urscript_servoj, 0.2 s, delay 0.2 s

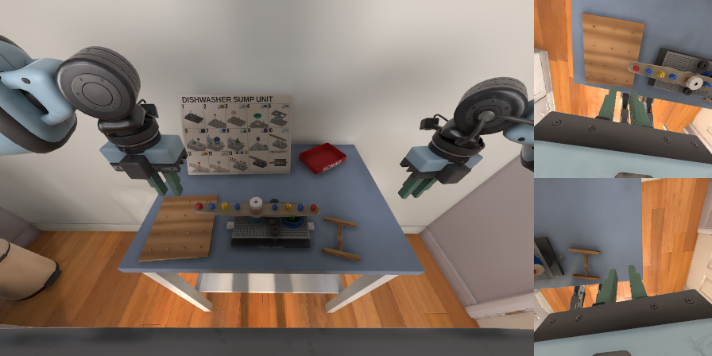R joints 132 65 -103 112 -81 91 -140, 447 -342 161, 0 0 -100, 11 -99 0, 21. L joints 132 49 -95 118 105 -93 68, 421 206 203, 1 0 -100, -2 -100 0, 23. Torso joints 438. Base. Head 0 46. Camera 176 0 490, 69 0 -72, 0 -100 0
servoj([2.3002, 1.1394, -1.7964, 1.9539, -1.4164, 1.5885, -2.4511]) # right
rq_move(207) # right
servoj([2.3010, 0.8490, -1.6500, 2.0596, 1.8337, -1.6166, 1.1837]) # left
rq_move(202) # left
set_torso([0.438])
set_base([0.000, 0.000, 0.0000])
set_head([0.0009, 0.8032])

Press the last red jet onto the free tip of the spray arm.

servoj([2.3138, 0.8589, -1.6376, 2.0619, 1.8528, -1.6368, 1.1802]) # left
set_head([0.0000, 0.8019])
